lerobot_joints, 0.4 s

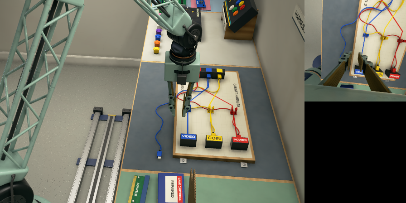R joints 45 25 113 1 41 -46, 505 -480 106, 2 -1 -100, 1 -100 1, 26. Torso joints 17. Base. Camera -483 -445 978, 76 5 -65, 8 -100 1
{"j1.pos": 45.5, "j2.pos": 25.3, "j3.pos": 112.6, "j4.pos": 0.6, "j5.pos": 40.8, "j6.pos": -46.4, "grip.pos": 15, "t1.pos": 17.1, "forward.pos": 0.0, "left.pos": 0.0, "turn_left.pos": 0.0}

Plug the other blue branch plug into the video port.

{"j1.pos": 48.8, "j2.pos": 20.5, "j3.pos": 123.3, "j4.pos": 0.0, "j5.pos": 36.1, "j6.pos": -49.8, "grip.pos": 15, "t1.pos": 17.1, "forward.pos": 0.0, "left.pos": 0.0, "turn_left.pos": 0.0}
